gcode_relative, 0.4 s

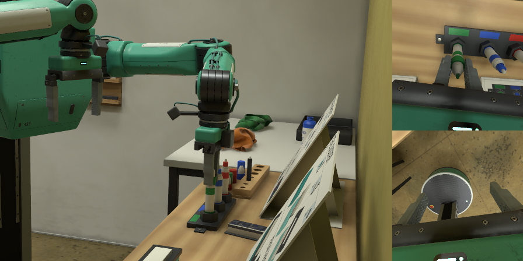R 458 -202 255, 0 0 -100, 0 -100 0, 110. L 678 0 112, -1 1 -100, -27 96 1, 23. Base. Camera 1360 -1026 453, -57 80 -19, 81 58 4

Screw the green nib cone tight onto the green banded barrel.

T2 G91 G1 X0.0 Y0.0 Z0.0 A-0.3 B0.2 C-38.7 S16.7
